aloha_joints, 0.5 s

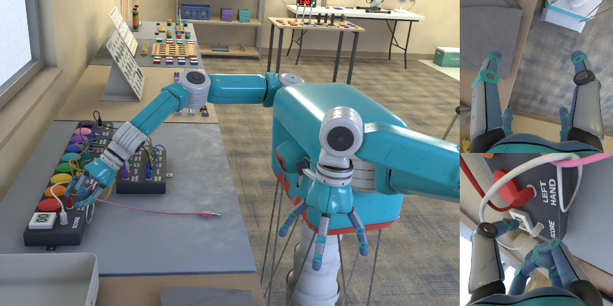R joints 98 21 -97 56 74 -36 -51, 705 4 869, 65 30 -70, -51 85 -12, 39, tips 0 -43 122, -12 0 96, 0 9 122, 18 0 75. L joints 95 129 -68 131 -59 100 -94, 234 458 1025, 0 0 -100, -50 -87 0, 126, tips 0 73 123, 73 0 123, 0 -73 123, -73 0 123. Torso joints 341. Base. Camera 577 1105 1506, -22 -89 -41, -98 21 6
[1.650, 2.254, -1.187, 2.290, -1.025, 1.743, -1.635, 1.00, 0.000, 0.073, 0.123, 0.073, 0.000, 0.123, 0.000, -0.073, 0.123, -0.073, 0.000, 0.123, 1.711, 0.372, -1.691, 0.985, 1.287, -0.621, -0.897, 0.31, 0.000, -0.043, 0.122, -0.012, 0.000, 0.096, 0.000, 0.009, 0.122, 0.018, 0.000, 0.075, 0.341, 0.000, 0.000, 0.000]

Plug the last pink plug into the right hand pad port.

[1.650, 2.254, -1.187, 2.290, -1.025, 1.743, -1.635, 1.00, 0.000, 0.073, 0.123, 0.073, 0.000, 0.123, 0.000, -0.073, 0.123, -0.073, 0.000, 0.123, 1.856, 0.442, -1.606, 1.103, 1.548, -1.014, -0.936, 0.35, 0.000, -0.043, 0.122, -0.018, 0.000, 0.084, 0.000, 0.015, 0.123, 0.017, 0.000, 0.080, 0.341, 0.000, 0.000, 0.000]
